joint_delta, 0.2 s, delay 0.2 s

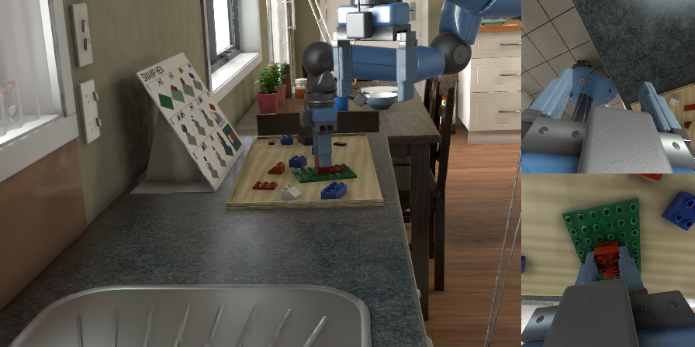R joints 6 12 87 0 -99 10, 508 -264 945, 0 0 -100, -29 -96 0, 30. L joints 1 50 65 0 -115 23, 687 222 1175, 0 0 -100, 41 -91 0, 94. Torso joints 837. Base. Camera 1273 1124 1342, -39 -88 -26, -91 42 -6

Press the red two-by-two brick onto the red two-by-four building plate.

R499499489500512501470 L500501496500502500500 B500500500
